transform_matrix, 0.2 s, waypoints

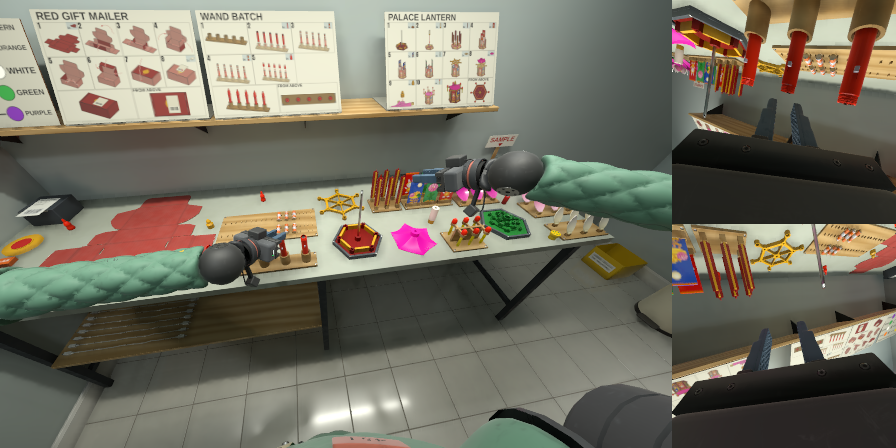R 650 -330 302, 78 46 -42, -51 86 0, 36. L 640 87 145, 79 -45 -42, 49 87 -1, 21. Base. Camera 142 -14 614, 74 -11 -67, -15 -99 0
right matrix: -0.365 -0.507 0.781 0.650 -0.211 0.862 0.461 -0.330 -0.907 0.003 -0.421 0.302; gripper: 0.036
left matrix: -0.370 0.493 0.788 0.640 0.199 0.870 -0.451 0.087 -0.908 -0.009 -0.420 0.145; gripper: 0.021
base: 0.000 0.000 0.000

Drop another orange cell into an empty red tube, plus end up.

right matrix: -0.365 -0.507 0.781 0.649 -0.211 0.862 0.461 -0.330 -0.907 0.003 -0.422 0.303
left matrix: -0.437 0.487 0.756 0.647 0.208 0.872 -0.442 0.086 -0.875 -0.036 -0.483 0.159
